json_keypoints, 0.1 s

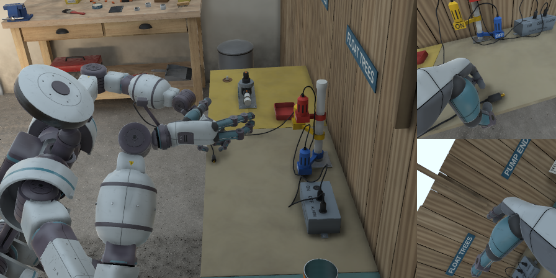R 667 -255 582, 70 72 3, 72 -69 -6, 119, tips 21 -14 152, 30 130 154, 6 130 155. L 641 402 29, -4 -37 -93, -100 3 3, 24, tips 24 -27 133, 25 -88 135, 9 -54 93. Base. Camera 598 -1403 1211, 1 85 -53, 100 -6 -7
{"right": {"points": [583.8, -340.8, 577.9, 617.6, -206.5, 585.7, 717.3, -303.1, 577.6], "thumb": [21.3, -13.6, 151.9], "index": [30.0, 129.6, 153.6], "middle": [5.7, 130.2, 154.5]}, "left": {"points": [645.3, 446.4, 140.8, 619.2, 402.6, 30.0, 662.9, 401.4, 28.8], "thumb": [24.1, -27.3, 133.0], "index": [25.2, -88.4, 135.2], "middle": [8.6, -54.4, 92.9]}, "base": [0.0, 0.0, 0.000]}

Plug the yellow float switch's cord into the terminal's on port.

{"right": {"points": [583.9, -340.7, 577.9, 617.6, -206.4, 585.7, 717.3, -302.9, 577.6]}, "left": {"points": [642.9, 432.8, 123.5, 618.1, 388.8, 12.6, 660.3, 388.2, 11.5], "thumb": [24.1, -27.9, 133.0], "index": [25.3, -85.4, 135.3], "middle": [8.6, -54.4, 93.1]}, "base": [0.1, 0.0, 0.000]}
